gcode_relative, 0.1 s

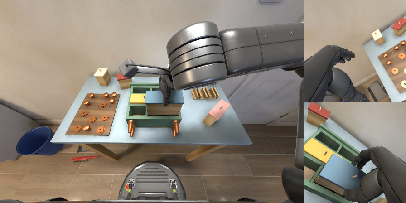R 368 -42 192, 0 1 -100, 100 -1 0, 53, tips 15 11 124, 24 79 125, 7 79 125, -10 43 56, -22 42 51. L 328 420 367, 0 0 -100, -100 0 0, 96, tips 15 12 123, 21 -106 124, 4 -106 125, -13 -107 122, -28 -104 102. Base. Head 0 46. Camera 132 2 468, 60 0 -80, 0 -100 0

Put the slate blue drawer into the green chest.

T1 G91 G1 X0.3 Y-0.4 Z-4.7 A0.0 B0.0 C0.0 S37.6
